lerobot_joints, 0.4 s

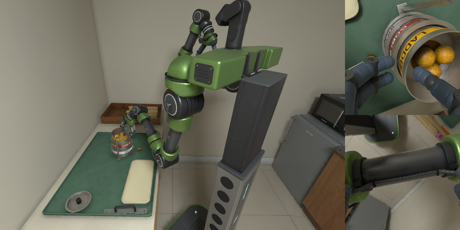R joints -5 80 126 -4 115 2, 276 -198 1513, 0 0 -100, 100 0 0, 126, tips 0 -75 146, 12 74 147, -12 74 147. L joints -11 11 109 -28 -74 -149, 609 185 1012, 20 9 -98, 89 39 22, 23, tips 0 22 145, 12 -18 146, -12 -18 146. Torso joints 699. Base. Camera -289 667 1697, 61 -63 -48, -71 -70 3
{"right_j1.pos": -5.1, "right_j2.pos": 79.8, "right_j3.pos": 125.6, "right_j4.pos": -3.6, "right_j5.pos": 114.6, "right_j6.pos": 2.4, "right_grip.pos": 100, "right_thumb_x.pos": 0.0, "right_thumb_y.pos": -74.8, "right_thumb_z.pos": 145.6, "right_index_x.pos": 11.5, "right_index_y.pos": 73.6, "right_index_z.pos": 146.7, "right_middle_x.pos": -11.5, "right_middle_y.pos": 73.6, "right_middle_z.pos": 146.7, "left_j1.pos": -11.2, "left_j2.pos": 10.9, "left_j3.pos": 108.6, "left_j4.pos": -28.1, "left_j5.pos": -74.2, "left_j6.pos": -148.9, "left_grip.pos": 18, "left_thumb_x.pos": 0.0, "left_thumb_y.pos": 22.2, "left_thumb_z.pos": 145.1, "left_index_x.pos": 11.5, "left_index_y.pos": -18.2, "left_index_z.pos": 146.1, "left_middle_x.pos": -11.5, "left_middle_y.pos": -18.1, "left_middle_z.pos": 146.1, "t1.pos": 699.0, "forward.pos": 0.0, "left.pos": 0.0, "turn_left.pos": 0.0}

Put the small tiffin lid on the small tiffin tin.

{"right_j1.pos": -5.1, "right_j2.pos": 79.8, "right_j3.pos": 125.6, "right_j4.pos": -3.6, "right_j5.pos": 114.7, "right_j6.pos": 2.4, "right_grip.pos": 100, "right_thumb_x.pos": 0.0, "right_thumb_y.pos": -74.8, "right_thumb_z.pos": 145.6, "right_index_x.pos": 11.5, "right_index_y.pos": 73.6, "right_index_z.pos": 146.8, "right_middle_x.pos": -11.5, "right_middle_y.pos": 73.6, "right_middle_z.pos": 146.8, "left_j1.pos": -3.8, "left_j2.pos": 1.3, "left_j3.pos": 123.8, "left_j4.pos": -26.3, "left_j5.pos": -81.7, "left_j6.pos": -150.9, "left_grip.pos": 28, "left_thumb_x.pos": 0.0, "left_thumb_y.pos": 27.6, "left_thumb_z.pos": 144.9, "left_index_x.pos": 11.5, "left_index_y.pos": -25.8, "left_index_z.pos": 146.0, "left_middle_x.pos": -11.5, "left_middle_y.pos": -25.3, "left_middle_z.pos": 146.1, "t1.pos": 699.0, "forward.pos": 0.0, "left.pos": 0.0, "turn_left.pos": 0.0}
